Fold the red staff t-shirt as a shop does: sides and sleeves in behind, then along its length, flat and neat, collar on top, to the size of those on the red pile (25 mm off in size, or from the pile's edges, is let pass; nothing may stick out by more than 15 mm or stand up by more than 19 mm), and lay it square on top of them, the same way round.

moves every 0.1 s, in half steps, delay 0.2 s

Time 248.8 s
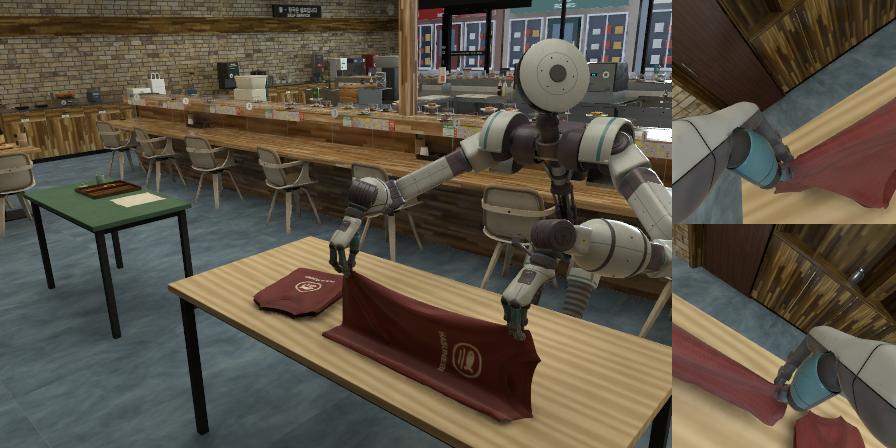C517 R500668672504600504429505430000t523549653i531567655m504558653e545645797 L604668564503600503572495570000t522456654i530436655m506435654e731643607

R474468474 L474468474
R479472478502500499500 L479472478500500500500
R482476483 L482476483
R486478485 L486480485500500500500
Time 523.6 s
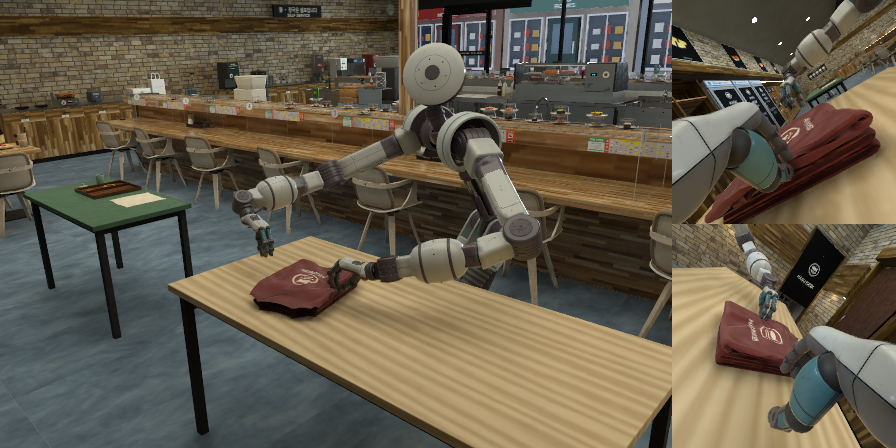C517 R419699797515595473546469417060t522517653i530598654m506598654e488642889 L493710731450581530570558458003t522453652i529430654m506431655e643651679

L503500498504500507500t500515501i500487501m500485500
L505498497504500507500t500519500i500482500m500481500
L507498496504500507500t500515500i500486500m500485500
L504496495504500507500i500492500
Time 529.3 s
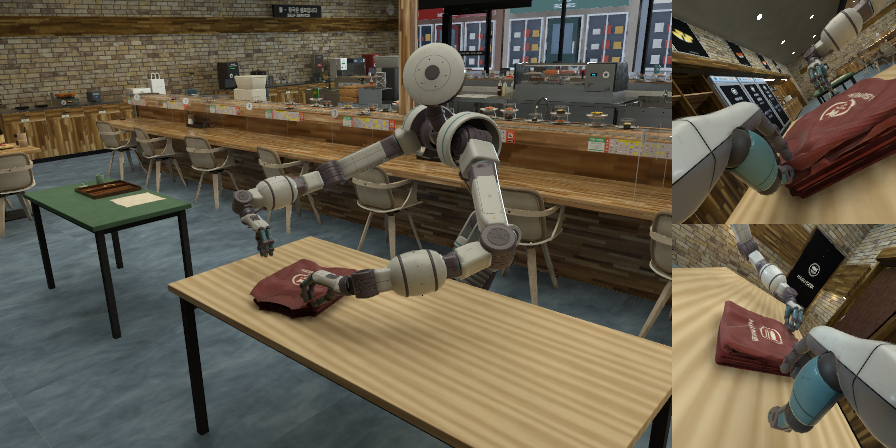C517 R419699797515595473546469417060t522517653i530598654m506598654e488642889 L471709700450581531570558458011t522457653i530427655m506426655e624659682

hold
L502500499t500502500i500499500m500499500
L507500496499500503500t500506500i500494500m500494500
L513498491501500504500t500512500i500488500m500488500
L520498490503500505500t500513500i500487500m500487500
L525496484504500507500t500512501i500491500
L529494479t500505500
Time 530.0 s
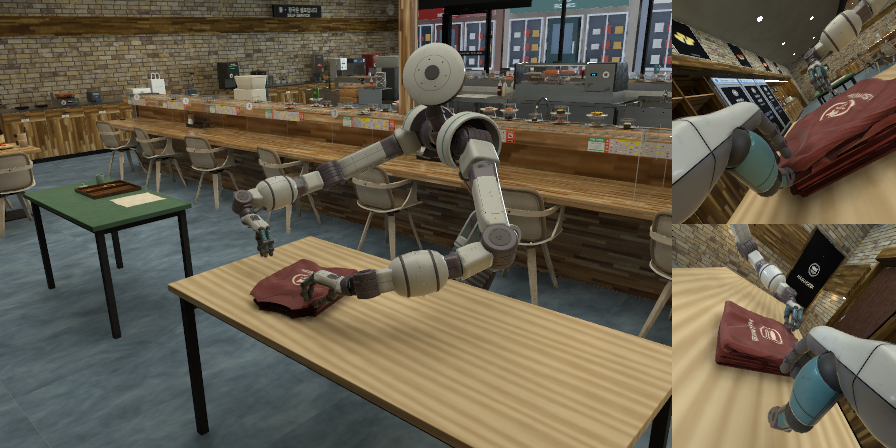C517 R419699797515595473546469417060t522517653i530598654m506598654e488642889 L473708698448580531568560458027t522465653i530418655m506417655e627660683

L534490475502500503500
L535486477
L535486484499500498500
L531484496496500491500e526452474
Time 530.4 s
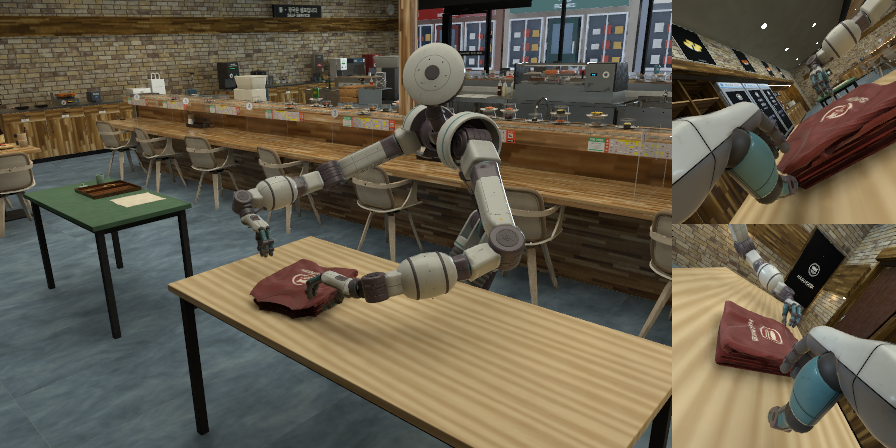C517 R419699797515595473546469417060t522517653i530598654m506598654e488642889 L480706693446577532566563460040t521472653i530412655m505411655e633660683

L528486506494498487500e523438466
L527486509493498486500
L530488509492498484500
L529484508490498485500
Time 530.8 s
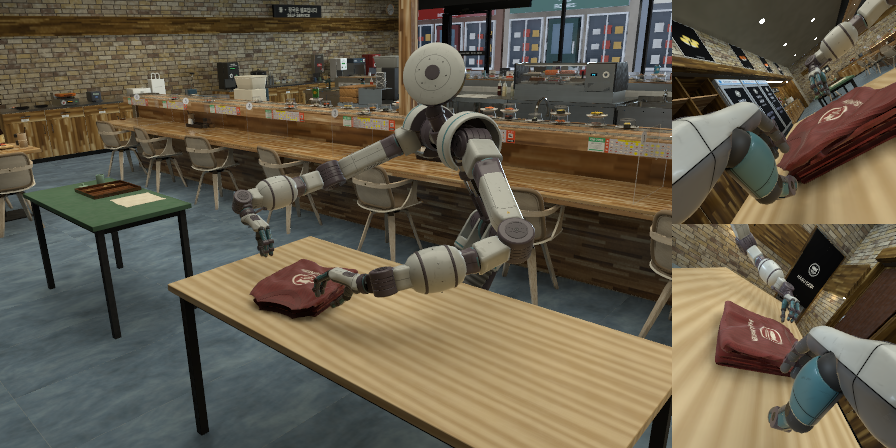C517 R419699797515595473546469417060t522517653i530598654m506598654e488642889 L486703693450582529571558459040t521472653i530412655m505411655e639649677

L527486509491500487500
L525488510493500486500
L524490508493498486500
L522490507493498490500
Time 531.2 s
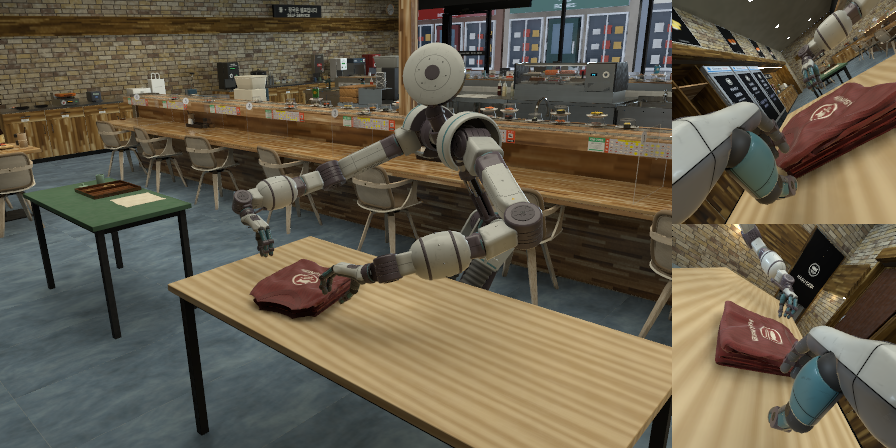C517 R419699797515595473546469417060t522517653i530598654m506598654e488642889 L493701695461589523577545456040t521472653i530412655m505411655e641634671

L517492508495500492500
L513496506497500492500
L508496502
hold
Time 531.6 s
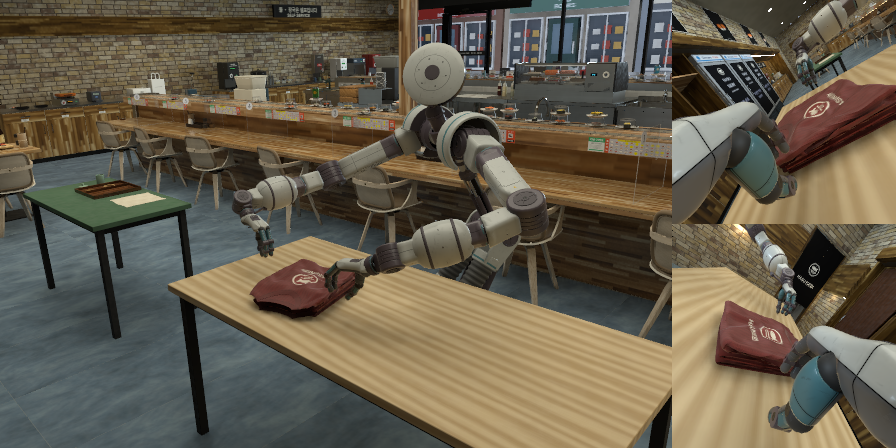C517 R419699797515595473546469417060t522517653i530598654m506598654e488642889 L497699696467593518581538455040t521472653i530412655m506411655e642625668

hold
hold
L495498503499500498500t500503500i500496500m500497500
R499500503500502500500 L490496507498500497500t500504500m500496500
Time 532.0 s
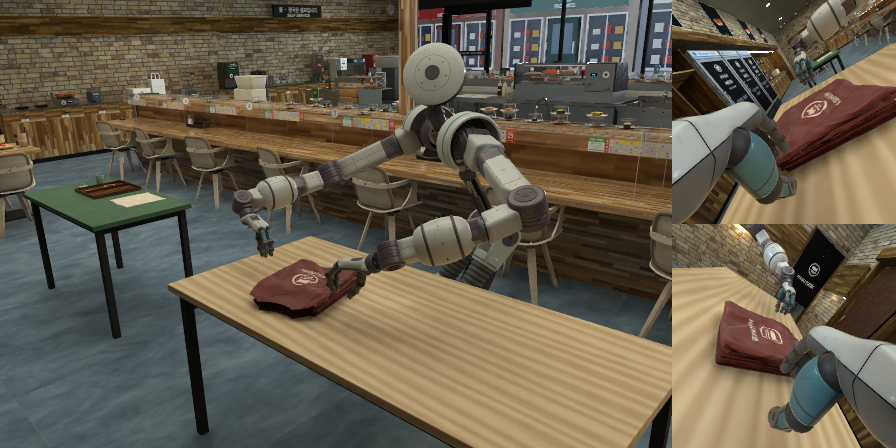C517 R419699797515595473546469417060t522517653i530598654m506598654e488642889 L498699697467593518581537455041t521472653i530412655m505411655e642624668

R499500503500504500500 L484492513498502497500
R501502504500506500500 L479488516497502495500
R502502503500506500500 L474484519496502493500
R502502506500506500500 L469482522495502492500
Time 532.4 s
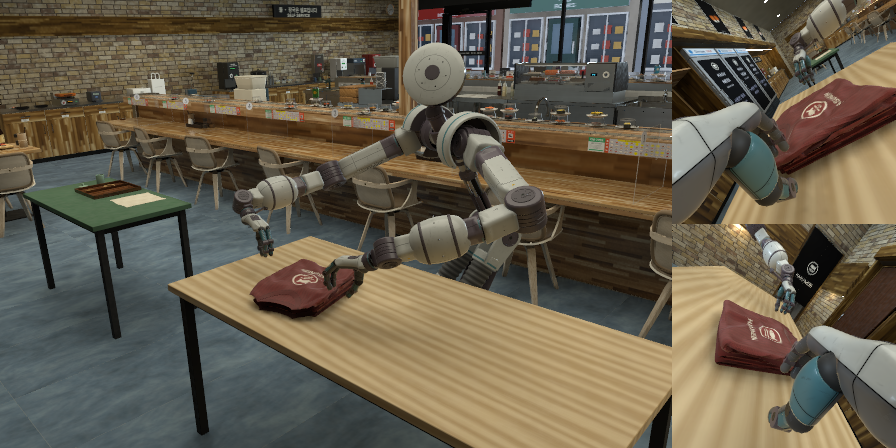C517 R419699797514595473544470415060t522517653i530598654m506598654e488643891 L495697699470594517582534454048t521476653i530408655m505408655e639625667

R499500506500508500500 L465482527493502490500
R500500507502510499500 L460480531493502490500e452512500
R500500507503510501500 L457482533495502489500
R500502507501510502500 L457484533495502489500
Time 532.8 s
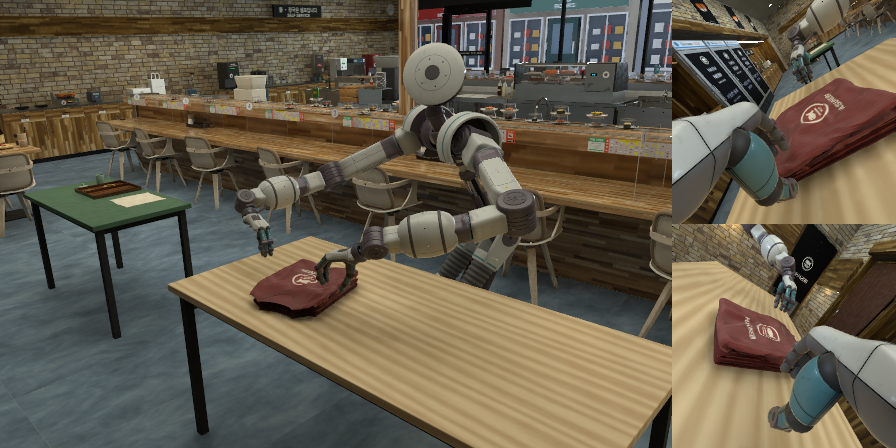C517 R419699799513595473539470413060t522517653i530598654m506598654e489645895 L488694704477596513583527451048t521476653i530408655m505408655e631627667

R500502507500510500500 L457488533492502488500
R502502506500510500500 L454488532491502489500
R500500507501510502500 L454492532492502488500
R501502509503510501500 L455494534492500488500
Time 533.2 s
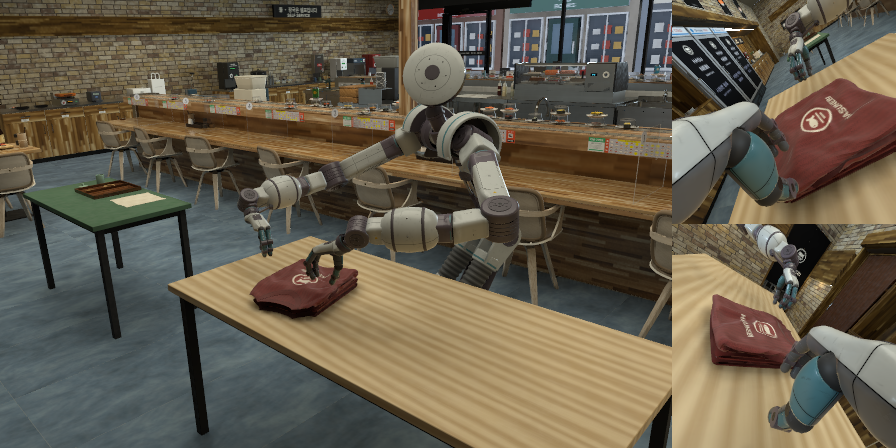C517 R419699800510596473531472409060t522517653i530598654m506598654e491646901 L477691712486599508585516449048t521476653i530408655m505408655e618633669

R500502507502510499500 L455496534492500488500
R500502507500510500500 L454496532492500488500
R500502507500510500500e505500526 L452496533491500487500
R502502506500510500500 L452496533491500487500
